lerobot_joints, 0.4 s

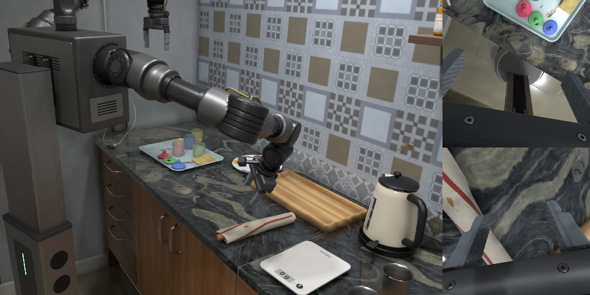R joints -15 80 -5 99 -60 17 131, 347 -505 130, 15 50 -86, 53 69 49, 66. L joints 133 4 -135 63 -78 56 137, 605 182 521, 0 0 -100, 0 -100 0, 110. Torso joints 907. Camera -698 -1143 724, 76 56 -34, 60 -80 4
{"right_j1.pos": -14.6, "right_j2.pos": 80.3, "right_j3.pos": -5.1, "right_j4.pos": 98.6, "right_j5.pos": -60.0, "right_j6.pos": 16.7, "right_j7.pos": 130.9, "right_grip.pos": 60, "left_j1.pos": 133.1, "left_j2.pos": 4.2, "left_j3.pos": -134.9, "left_j4.pos": 63.2, "left_j5.pos": -77.6, "left_j6.pos": 55.5, "left_j7.pos": 137.3, "left_grip.pos": 100, "t1.pos": 906.9}

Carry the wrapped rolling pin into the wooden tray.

{"right_j1.pos": 6.7, "right_j2.pos": 75.6, "right_j3.pos": -22.0, "right_j4.pos": 103.1, "right_j5.pos": -74.2, "right_j6.pos": -10.9, "right_j7.pos": 126.9, "right_grip.pos": 60, "left_j1.pos": 133.1, "left_j2.pos": 4.3, "left_j3.pos": -134.7, "left_j4.pos": 63.5, "left_j5.pos": -77.6, "left_j6.pos": 55.3, "left_j7.pos": 137.5, "left_grip.pos": 100, "t1.pos": 907.2}
